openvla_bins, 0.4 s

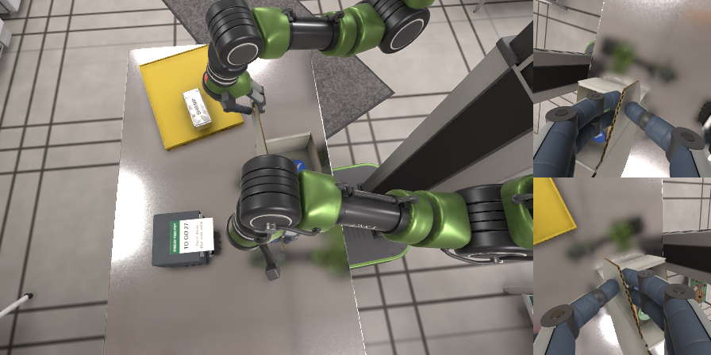R -34 -159 670, 36 20 91, 93 -20 -32, 2, tips 0 -11 146, 12 7 147, -12 8 147. L 26 114 570, 38 29 88, -88 40 24, 4, tips 0 11 145, 12 -8 146, -12 -11 146. Base. Camera 764, 1 -35 -94

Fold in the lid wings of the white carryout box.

133 128 128 126 138 159 0 128 137 124 128 121 125 128 121 125 134 127 128 130 117 100 0 128 117 123 128 134 125 128 137 125 128 128 128
